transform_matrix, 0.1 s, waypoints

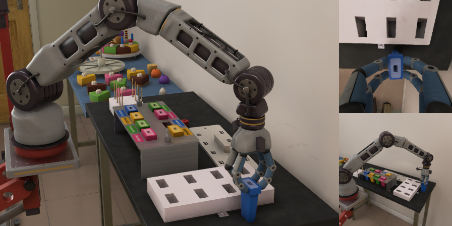R 747 -502 98, 0 -1 -100, 100 5 0, 28, tips 18 -22 146, 18 23 146, -18 23 146, -18 -22 146. Camera 222 -1509 698, 28 89 -35, 95 -31 -1
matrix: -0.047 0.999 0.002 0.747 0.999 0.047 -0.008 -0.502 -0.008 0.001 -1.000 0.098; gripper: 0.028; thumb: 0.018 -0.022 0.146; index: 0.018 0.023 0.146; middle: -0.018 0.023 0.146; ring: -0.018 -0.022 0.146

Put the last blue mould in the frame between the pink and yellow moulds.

matrix: -0.047 0.999 0.000 0.746 0.999 0.047 -0.008 -0.500 -0.008 -0.001 -1.000 0.165; gripper: 0.014; thumb: 0.018 -0.009 0.142; index: 0.018 0.004 0.140; middle: -0.018 0.005 0.140; ring: -0.018 -0.003 0.140
